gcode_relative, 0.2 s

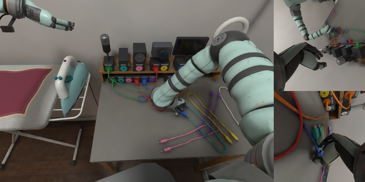R 351 -375 6, -48 -25 -84, 36 -93 7, 10, tips 14 23 91, 15 55 92, 5 37 63. L 637 46 381, 53 -66 -53, 78 63 0, 20, tips 13 -23 105, 18 -55 105, 4 -56 105. Base. Head -19 46. Camera 122 -27 607, 57 -22 -79, -32 -95 3

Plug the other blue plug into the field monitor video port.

T1 G91 G1 X0.2 Y-0.2 Z-1.4 A0.0 B0.0 C0.0 S10.0
T2 G91 G1 X0.0 Y0.0 Z0.0 A0.0 B0.0 C0.0 S20.3
